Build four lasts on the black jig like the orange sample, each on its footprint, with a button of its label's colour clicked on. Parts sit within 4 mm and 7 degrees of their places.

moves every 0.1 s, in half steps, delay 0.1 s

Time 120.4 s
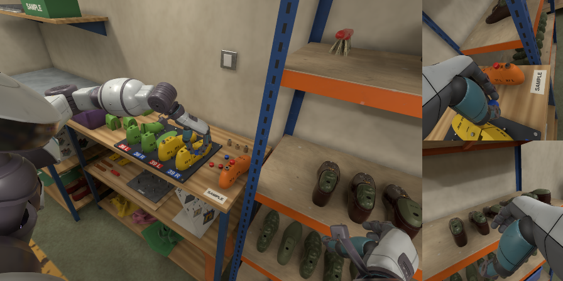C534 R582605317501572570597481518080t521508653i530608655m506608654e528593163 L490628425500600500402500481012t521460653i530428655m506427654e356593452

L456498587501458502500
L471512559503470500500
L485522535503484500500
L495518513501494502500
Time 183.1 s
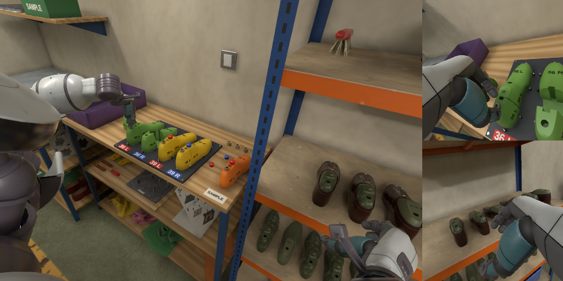C534 R582605317501572570597481518080t521508653i530608655m506608654e528593164 L411626474500600506514506401023t521464653i530421654m506421654e301590420

L621492457498532501500t500501500i500499500m500499500
L624500455497534500500
L623500453497534500500i500499500m500499500
L623500453497534500500
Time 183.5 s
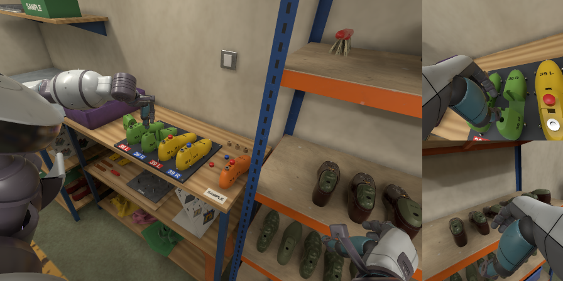C534 R582605317501572569597481518080t521508653i530608655m506608654e528594164 L436624465500600505491505401025t521465653i530420655m506419654e315583433

L626500453497534500500t500501500i500499500m500499500
L626500453497534500500e597460552
L626500453497534500500e600458545
L624498455497536500500e604458540
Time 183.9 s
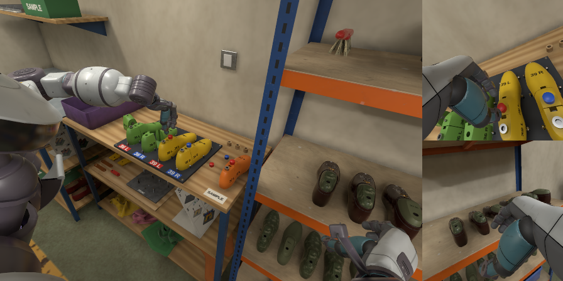C534 R582605317501572569597481518080t521508653i530608655m506608654e528594164 L461624455500600503468503405027t521465653i530419655m506418654e334576445

L624500455497536500500t500501500i500499500m500499500e603464535
L624500455497534500500e609468531
L624502455497534500500e610472525
L618516456497532500500e606474519
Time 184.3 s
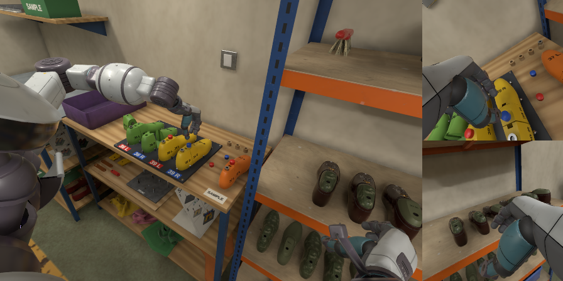C534 R582605317501572569597481518080t521508653i530608655m506608654e528593164 L490624444499600501443500418028t521466653i530418655m506418654e362566454

L609538460497530500500
L581562473499522498500
L552578483499514498500
L523574494500508497500
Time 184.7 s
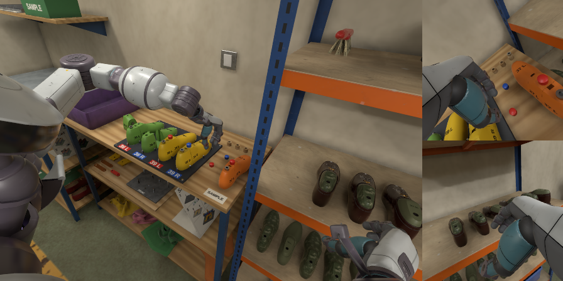C534 R582605317501572569597481518080t521508653i530608655m506608654e528594164 L506633437498600500431499428028t521466653i530418655m506418654e377565456

L507554500
L500528503
L497510502
hold
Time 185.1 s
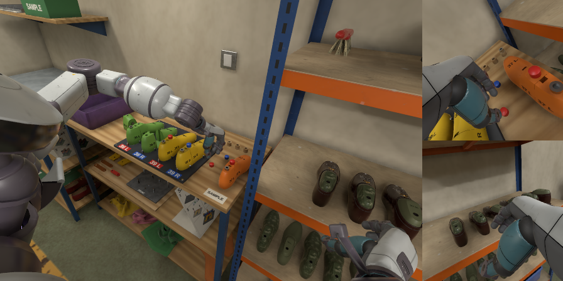C534 R582605317501572569597481518080t521508653i530608655m506608654e528594164 L508643437499600500429500430028t521466653i530418655m506418654e381569457

hold
L500522500e503500500
L500544500m500501500e506506501
L498564501498498501500
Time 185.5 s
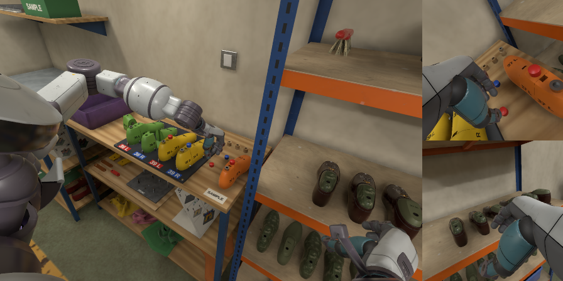C534 R582605317501572570597481518080t521508653i530608655m506608654e528594164 L508645437499600500429500430028t521466653i530418655m506418654e381569457

L498566501t500499500i500501500m500501500
L499554498t501496499i500502499
L500530500t500499500i500501500
L500510500
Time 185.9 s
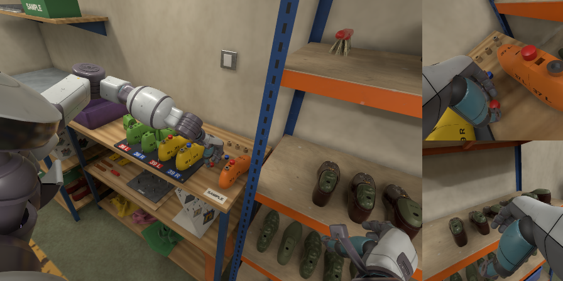C534 R582606317501572569597481518080t521508653i530608655m506608654e528593163 L508657437499600500430499429025t521464653i530419654m506419654e383574457

hold
hold
Lt500499500i500502500m500502500
L500502500t500495500i500505500m500505500
Li500505500m500505500
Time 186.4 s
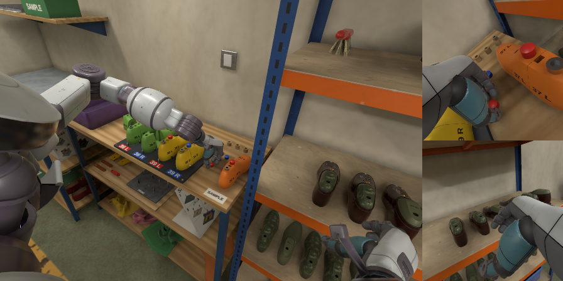C534 R582605317501572570597481518080t521508653i530608655m506608654e528593163 L508658437499600500430499429026t521465653i530419655m506419654e383574457

Lt500495500i500505500m500505500
Lt500496500i500505500m500505500
Lt500501500i500501500m500505500
Lt500498499i500502499m500500499
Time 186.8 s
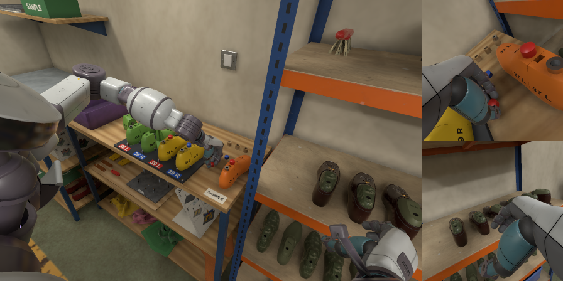C534 R582605317501572570597481518080t521508653i530608655m506608654e528593163 L508658437499600500430499429015t521461654i530425655m506425655e383574457

Lt501492498i500504499m500500499
Lt501489497i499505498m500501499
hold
Li500506498m500503499
